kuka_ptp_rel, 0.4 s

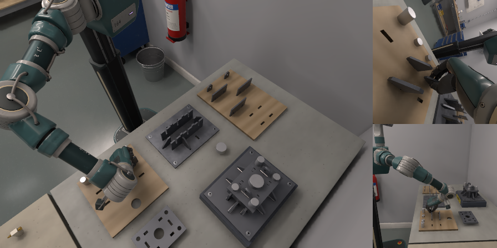R joints 84 67 -121 75 -49 91 0, 376 -369 886, 4 45 -89, -97 22 7, 2, tips 15 37 124, 24 54 125, 6 54 125, -10 40 65, -21 39 59. Torso joints 770. Base. Camera 730 -512 1641, -30 44 -84, 85 53 -2

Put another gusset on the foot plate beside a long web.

PTP_REL {A1 0.89, A2 0.59, A3 0.22, A4 0.72, A5 -0.26, A6 0.72, A7 0.69}
GRIP(0.0)
SET_thumb({thumb_x 1.6, thumb_y 9.6, thumb_z -4.4})
SET_index({index_x -0.9, index_y -4.8, index_z -1.7})
SET_middle({middle_x -0.3, middle_y -4.2, middle_z -2.4})
SET_ring({ring_x 0.1, ring_y -0.1, ring_z -3.8})
SET_little({little_x 0.6, little_y 1.0, little_z -2.3})
